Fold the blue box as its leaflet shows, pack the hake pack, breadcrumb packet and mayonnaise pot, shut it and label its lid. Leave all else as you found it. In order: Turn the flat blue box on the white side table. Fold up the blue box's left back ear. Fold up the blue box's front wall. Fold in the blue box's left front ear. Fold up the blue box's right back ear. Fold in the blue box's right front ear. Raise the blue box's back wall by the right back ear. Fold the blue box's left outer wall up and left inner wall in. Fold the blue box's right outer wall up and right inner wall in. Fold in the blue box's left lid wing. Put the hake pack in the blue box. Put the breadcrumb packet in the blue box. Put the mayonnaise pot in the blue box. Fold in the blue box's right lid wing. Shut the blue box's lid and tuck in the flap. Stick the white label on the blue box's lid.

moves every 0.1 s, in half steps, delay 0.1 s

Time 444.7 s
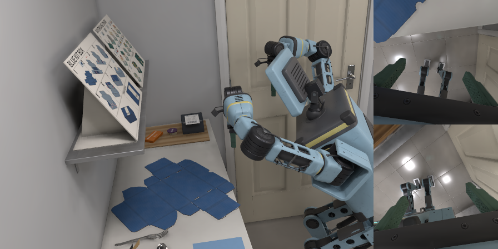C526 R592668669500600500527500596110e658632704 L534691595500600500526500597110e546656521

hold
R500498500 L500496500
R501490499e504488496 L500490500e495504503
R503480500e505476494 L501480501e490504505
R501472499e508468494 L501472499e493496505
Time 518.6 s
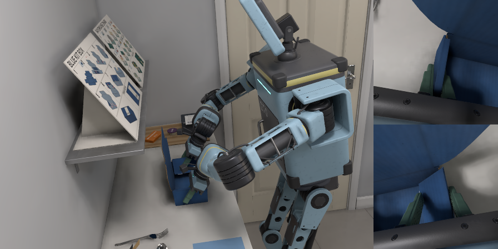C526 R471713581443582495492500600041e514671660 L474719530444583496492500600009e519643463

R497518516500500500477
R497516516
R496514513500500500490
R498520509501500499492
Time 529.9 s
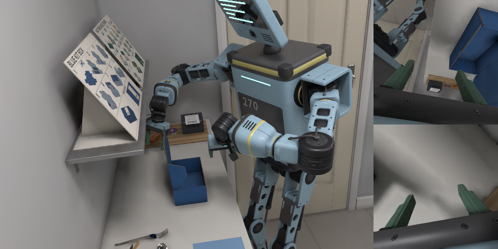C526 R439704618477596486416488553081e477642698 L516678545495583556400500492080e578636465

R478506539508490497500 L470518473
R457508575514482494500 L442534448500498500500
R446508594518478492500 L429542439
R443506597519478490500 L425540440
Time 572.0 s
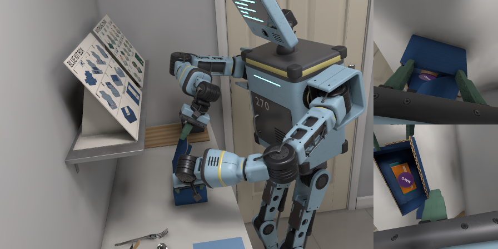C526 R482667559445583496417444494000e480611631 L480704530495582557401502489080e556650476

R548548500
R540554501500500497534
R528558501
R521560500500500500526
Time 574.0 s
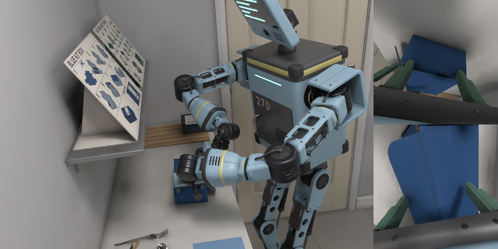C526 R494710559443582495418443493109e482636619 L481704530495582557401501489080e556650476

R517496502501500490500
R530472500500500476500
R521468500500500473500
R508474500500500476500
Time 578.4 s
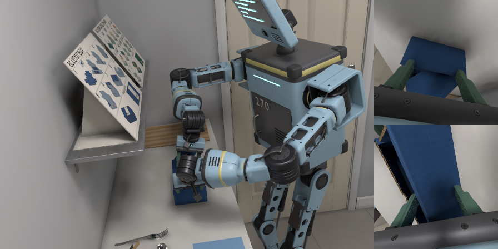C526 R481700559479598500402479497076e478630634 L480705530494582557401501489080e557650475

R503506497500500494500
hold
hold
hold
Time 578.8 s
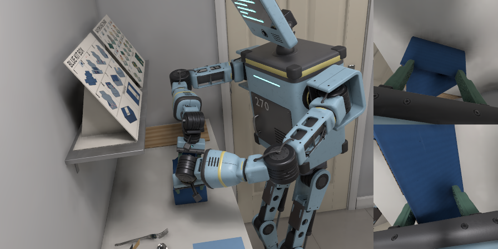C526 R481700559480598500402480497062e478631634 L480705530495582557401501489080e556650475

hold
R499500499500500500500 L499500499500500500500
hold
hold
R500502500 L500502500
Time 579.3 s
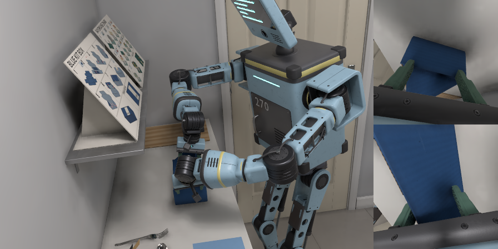C526 R480700559479598500402480497061e478630634 L480705529496582558401502489080e556650475

hold
hold
R501506499500500497500 L500514500499500501500
R505506497 L500528500496500502500
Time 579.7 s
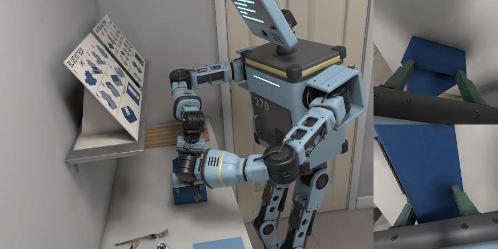C526 R480700559480598500402480497061e478630634 L480705529495582557401501489080e556650475

R505508497498500496500 L500532500
R504506496
hold
hold
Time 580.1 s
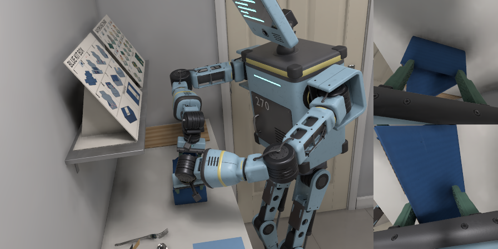C526 R481700559481598500402481497061e478631634 L480705530496582557401502489080e556650476

R508508500500498500500 L500530497495500506500
R518510500499496501500
R527512500
R530512500501500499507
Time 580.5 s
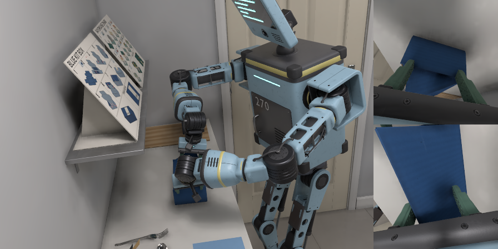C526 R483701559479598499402479496062e478632634 L480705530496581558401503490080e556650476

R528504498501500511500
R527494497499498526500
R534486498498498533500
R541488502499500534500
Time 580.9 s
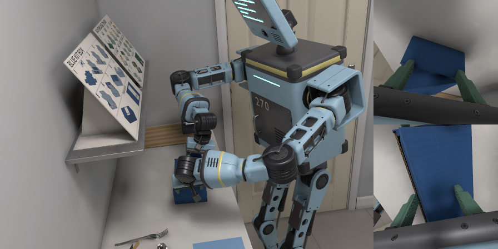C526 R490701559467594499406467496069e479631628 L480705530496581558401503489080e556650476

R537510501500500524500
R528536498501500511500
R518548500e507524480
R510546501
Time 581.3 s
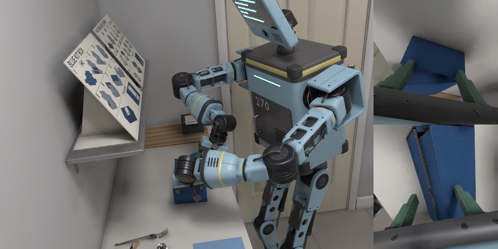C526 R497704559453588498412453497069e481633622 L480705530496581558401502489080e556650476

R503536500
R500526500
R499514499
hold
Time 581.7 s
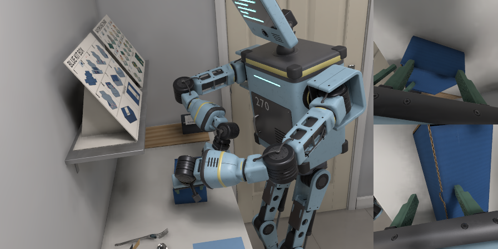C526 R498711560452588498412452497070e482636620 L480705530496582558401502489080e556650476

hold
R503474500501504496500 L499500499493512505500
R505440497500510494500 L497472495495522506500
R496414496498508490500 L493446481496516507500
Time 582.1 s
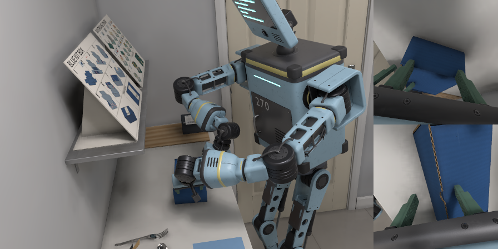C526 R499707559453588499412453498069e481634620 L480704529499582557400503495080e554649477

R494412500501502484471e492444527 L497438465
R496420502501500487500 L501466474
R500426500 L502492491
R500428500
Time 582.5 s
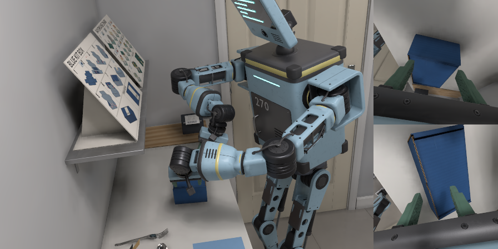C526 R498688559460591500409460501040e480623625 L480694524499583556400499500080e555644475

R499426499
R500428500
R500434500
R500460500
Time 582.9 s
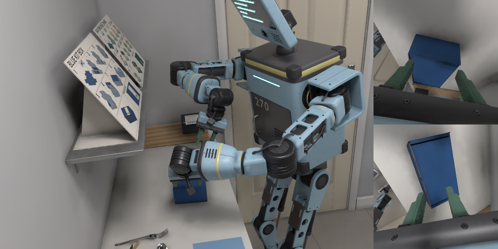C526 R498672559460592500408460501040e481615626 L480694524499583556400499500080e555644475

R500488500
hold
hold
L500502500
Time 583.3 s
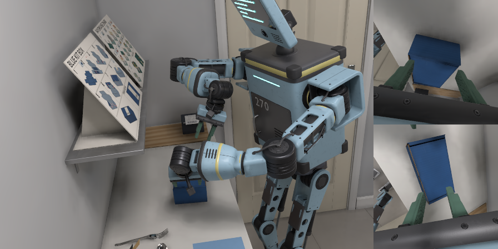C526 R498668559460592500408460501040e481614626 L480694524499583556400499500080e555644475

hold
L500504500
L500506500
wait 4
R503502500
R507504498498500496500
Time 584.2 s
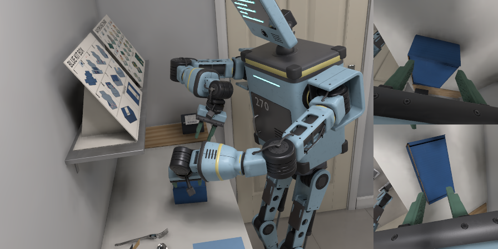C526 R498668559460592500408460501040e481614626 L480695524499583556400499500080e555644475

R511506497495500493500
R512508495495500490500
R517508493495500488500
R519508490492500485500
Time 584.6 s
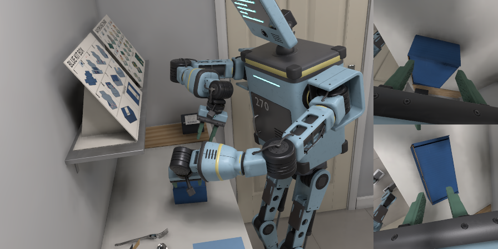C526 R501669558465594498406465502040e480616626 L480695524499583556400499500080e555644475

R523510489491500484500e496532507
R528510490489502482500e495540509
R529508488489502479500e493540510
R530508487487502475500e495544512
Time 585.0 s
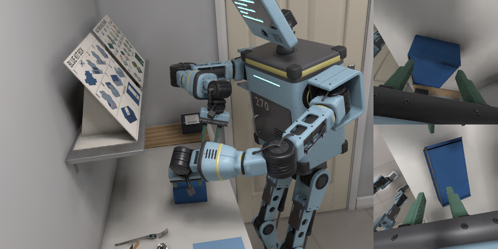C526 R505671556475597492403476504040e480621628 L480695524499583556400499500080e555644475

R533506487486502474500e497546516
R535502488484504473500e498548517
R533500487483506471500e500554518
R532500488483506468500e503560521 L500502500
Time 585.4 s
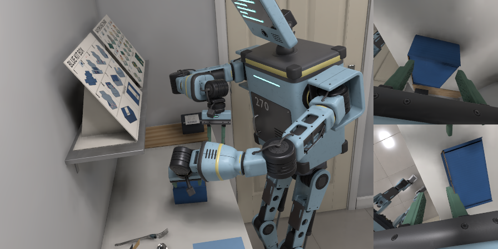C526 R513672553497598480400499509040e479634631 L480695524499583556400499500080e555644475

R530494487481506467500e504560525
R526492489480510466500e507562528
R524490492481512464500e509564529
R519484493480512463500e514566532
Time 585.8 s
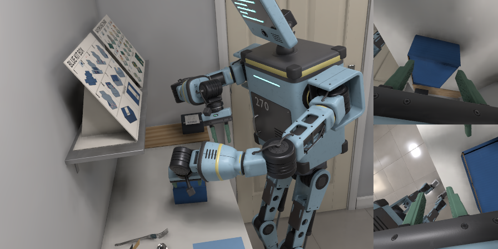C526 R520670551519592466404525513040e480647637 L480695524499583556400500500080e555644475

R514482494478514464500e519566536
R507480495478516464500e522566538
R500480500478518462500e525568541
R493480505479520460500e531568544
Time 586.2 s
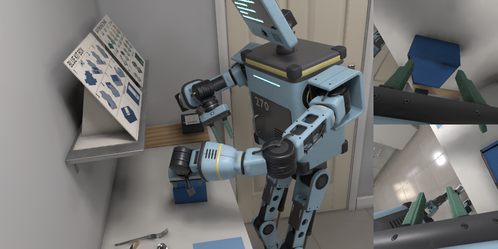C526 R522666550538577449417553517040e485662645 L480695524499583556400499500080e555644475

R484480509480522463500e537564546
R478480513478524464500e539560549 L500498500500502500500
R470484519481526464500e544558553
R463486523481526464500e547554553
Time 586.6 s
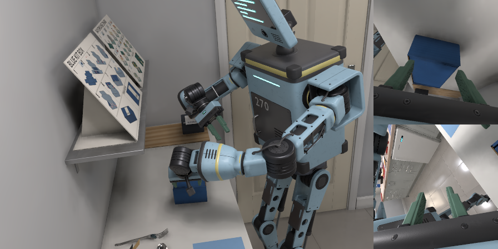C526 R519662551546558433436574520040e491672653 L480695524500583556400499500080e555644475

R456486528481528467500e553548555
R452494535484530467500e556546558
R450496541484532470500e557538559
R447500547486532471500e560534559
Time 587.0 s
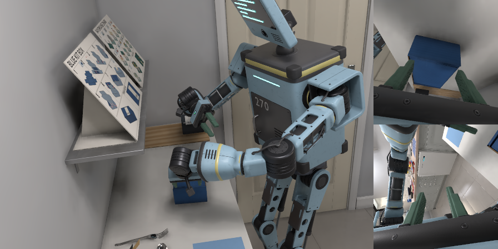C526 R510659558542536417462590520040e502683665 L480695524500583556400499501080e555644475

R445500553487532472500e563526559
R445506558489532474500e564520560
R447510562490534478500e564514560
R448510567492534479500
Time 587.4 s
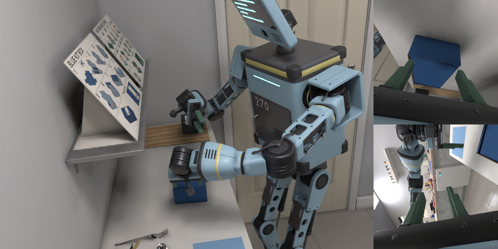C526 R496660571523519405489598517040e519689682 L480695524500583556400500501080e555644475

R453508568492532479500
R457510569492530482500
R461512570492530482500
R467512570492528482500
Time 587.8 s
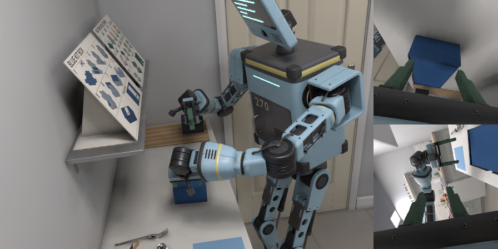C526 R487662585504512401505599512040e530689691 L480695524500583556400500501080e555644475

R473514569490526481500
R477518571489526479500
R483524573489528479500
R487528577489528477500e592512502
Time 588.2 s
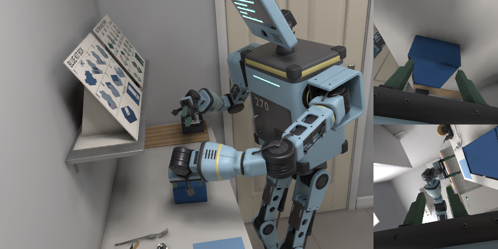C526 R480665603482505402524597501040e551690699 L480695524500583556400500501080e555644475

R493534583489528477500e599512492
R499538588489530477500e603508487
R504542595492532479500e607502483
R508544602495534482500e609496480
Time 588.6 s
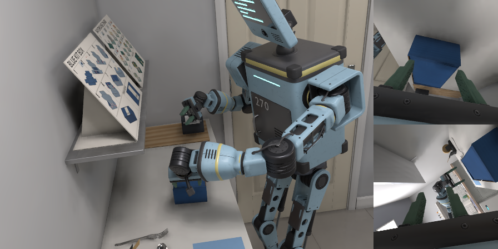C526 R479673622461503408539591486040e573692696 L480695524500583556400500501080e555645475

R514538607499536486500e602488476
R516538608507536490500e596484476
R517530604512536495500e581480476
R518524600518534498500e569480474
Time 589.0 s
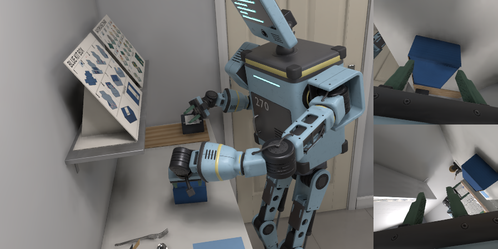C526 R482681645438509422542588477040e594688692 L480695524500583556400500501080e555644475

R519516595523530499500e559486473
R521512591526528501500e551484476
R520506582527526503500e545486476
R520504577527524503500e537486480
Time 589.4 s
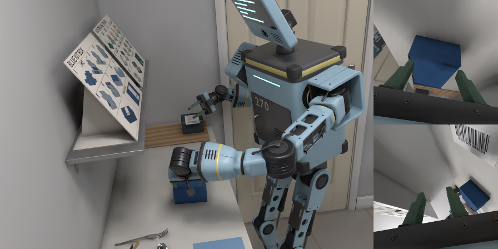C526 R486684664424520438538591482040e603685688 L480695524500583556400500501080e555644475

R519500571526522501500e530488481
R519498566524520503500e526488483
R520496558523518502500e526492480
R518496551521516500500e522492485
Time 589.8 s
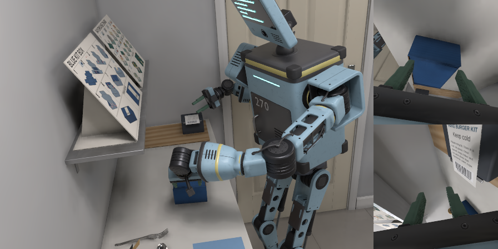C526 R491684681414530458534594497040e611682682 L480695524500583556400500501080e555644475

R517496544518514500500e516492488
R515496537516512501500e515492489
R513496530514508499500e511496491
R510496525511506499500
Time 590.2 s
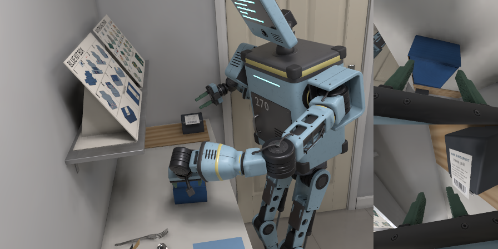C526 R495683690411535471534594506040e615680680 L480695524500583556400500501080e555644475

R505498515507504501500
R503498508
hold
R500500500500502500500
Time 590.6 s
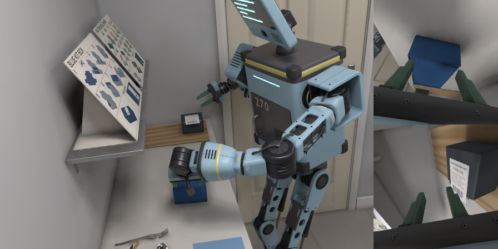C526 R496683694410536475534593510040e615680680 L480695524500583556400500501080e555644475

hold
R499500499500500500500
R500500500 B500501500
B503505497
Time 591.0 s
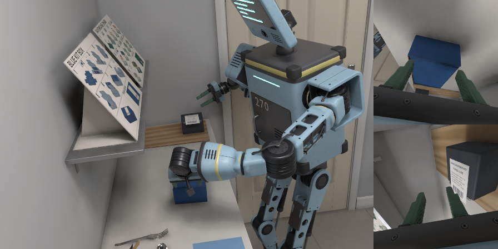C526 R496683693410536476534593509040e615680679 L480695524500583556400500501080e555644475

B508512493
B514520490
B518526487
B520530485
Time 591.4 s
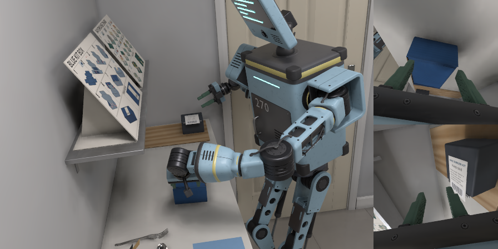C526 R497683690409536477535593509040e616680673 L478695521501583556400500502080e552644470

B520530484
B519528486
B515523488
B511516491
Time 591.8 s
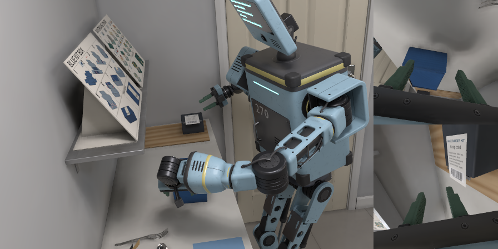C526 R499683677408536482535593507040e617680653 L472695509504583556400500507080e542644454

B506508495
hold
hold
hold
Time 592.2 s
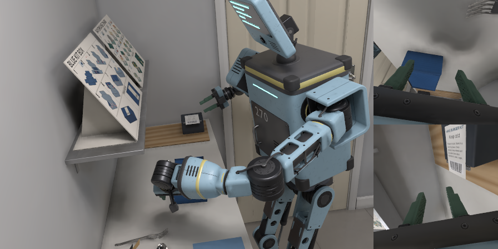C526 R500683674408536483535593507040e617680651 L470695507505583556400500509080e540645452

hold
hold
hold
hold
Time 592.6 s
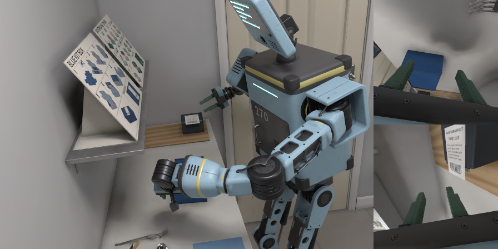C526 R500683674408536483535593507040e618680651 L470695507505583556400500509080e540644452

R501506501
R504534498
R504566498
R501578501500502500500
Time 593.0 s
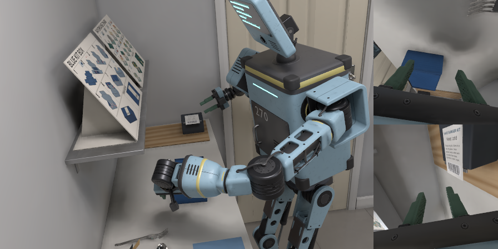C526 R500686674408536483535593507040e618681649 L470695507505583556400500509080e540644452

R497574503
R497546500
R500516500
hold
